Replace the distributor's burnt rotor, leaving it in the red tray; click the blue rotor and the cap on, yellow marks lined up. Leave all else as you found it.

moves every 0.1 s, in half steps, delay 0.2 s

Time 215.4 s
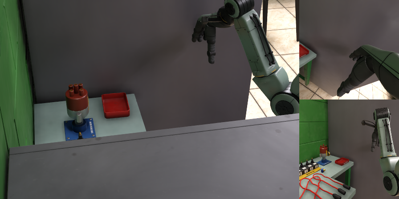C534 R547702627489599505471492595115t519487648i527625649m505626650r484626645e609716568

hold
R489500496498498500500
R469500491497492503500
R445500484493486506500
R425500476492482508500
R412500473490480510500
R405502472488478511500
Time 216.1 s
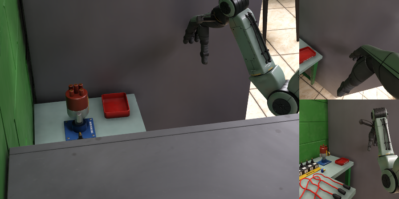C534 R538702624486599501464494593115t519487648i527625649m505626650r484626645e607715569

R403500471488478511500
R405500471489478513500
R405500471489478513500
R405500472489478513500
R403500473489476513500
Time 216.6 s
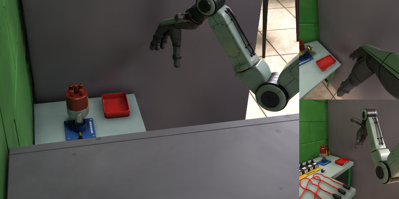C534 R509702614478596485443500582115t519487648i527625649m505626650r484626645e595709572

R403502473489478513500
R403502471489478513500
R403500471489478513500
R403500471489478513500
R403502473489478513500
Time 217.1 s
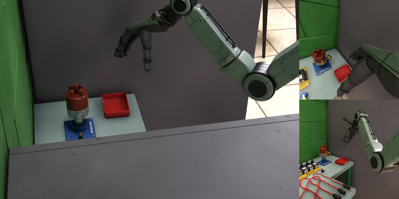C534 R481702606474591469426502568115t519487648i527625649m505626650r484626645e584700575

R403500473489478513500
R406500474489480513500
R421500477490484510500
R441500483494488510500
R463500490495492507500
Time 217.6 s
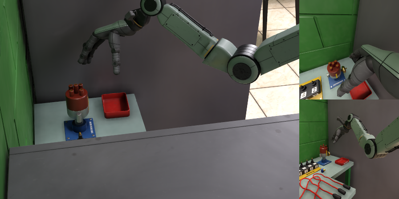C534 R456702598474585453414502551115t519487648i527625649m505626650r484626645e572686579

R483500496
hold
hold
hold
hold
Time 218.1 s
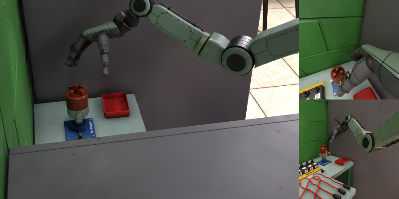C534 R451702596474583451412501547115t519487648i527625649m505626650r484626645e569683580

Ri501500500r500497500
Ri502500500m501500500r500471500
Ri503500500m502500500r501436480
Rm503500500r502432450
Rr503456442
Rr502485460
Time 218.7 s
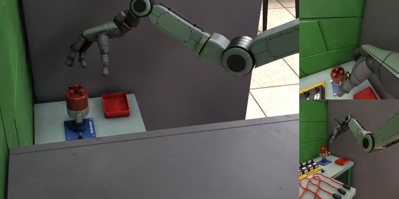C534 R451702596474583451412500548115t519487648i530625649m507626650r484575636e569683580

Rr501497484
Rr500499493
R498504498t500502501i500495501m500498500r500501495
R492518492t500505501i500492501m500494500
R485534481t500508501i500490500m500491500
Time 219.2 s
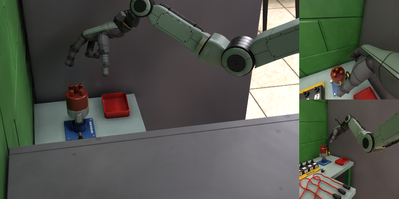C534 R451703596474583451412500548115t519487648i530624650m508625650r487548581e569683580

R479550472t500511501i500490500m500490500
R476558467t500510501i500490500m500490500
R478558468i500495500m500489500
R481552472500500502500t500504499i500496500m500495500
R484542477t500503498i500497500m500495500
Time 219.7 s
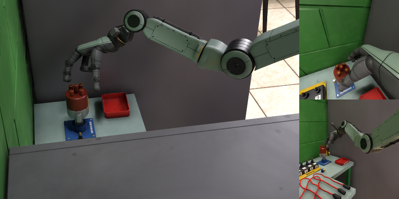C534 R446714590474583450412501547090t520501651i530608650m508612650r487548580e568683576

R490530484t500505499m500497500
R494516491t500510500i500493500m500491499r500500498
R499506494t500499500i501499500m500499500r500500499
R500500498t499500500r500500501
Rt500498500i500503500r500500501
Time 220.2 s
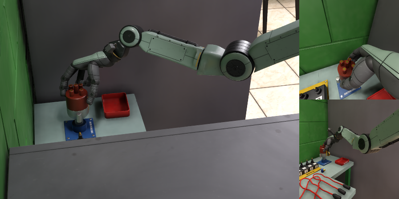C534 R442723585473583451412500547074t520509649i530602650m508602649r487548579e567683573

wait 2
Ri500498500m500498500
Rt500504500i500496500m500495500
Ri500496500
Ri500495500m500495500
Rt500503500i500495500m500495500
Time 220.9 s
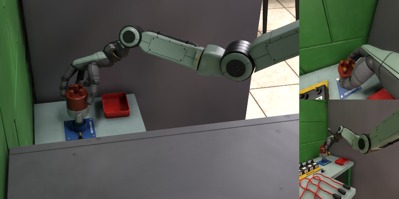C534 R442723585473583451412500547074t520509649i530602650m508601650r487548580e567683573

Rt500503500i500495500m500495500
Rt500503500i500495500m500499500
Rt500510499m500495499
Rt502531495i499486498m500485496r500500497
Rt504549487i498476495m499476493r500500496
R500496500t504552485i498473494m499474492
R500486500t505554483i498470493m499471491r500500497
R500472500r500500497
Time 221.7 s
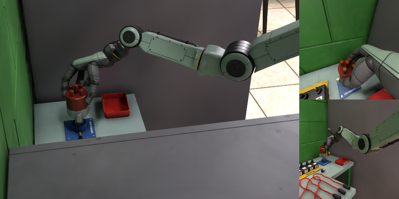C534 R442723585473583451412500547062t520514649i531596650m508596649r487548577e567684573

R500454500r500500497
R506442501i497471494r500501497
R511438502r500501497
R517438502
R546474502r500501497
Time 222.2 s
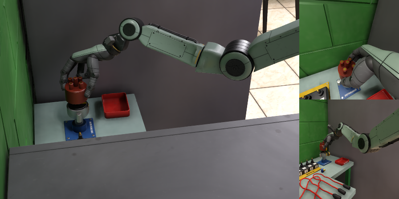C534 R443713585473583451412500548062t519515649i531595650m508595649r487549572e567683574

R577516503
R591540504
R595548503r500501498
R593552503
R591554504
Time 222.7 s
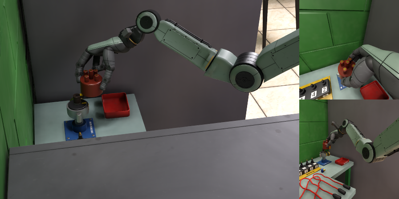C534 R458711585472583451412499548062t519515649i531596650m508595649r487550569e577695572

R591556504
R587562503
R566578501
R539592501
R516588500
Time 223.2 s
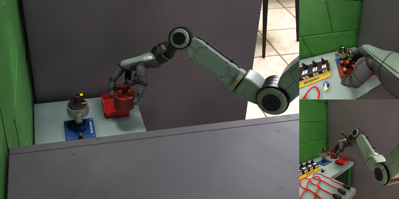C534 R484728586472583451412499548062t519515649i531596650m508595649r487551567e603714567

R504574501
R502552502
R502532500
R502514500
R500506500
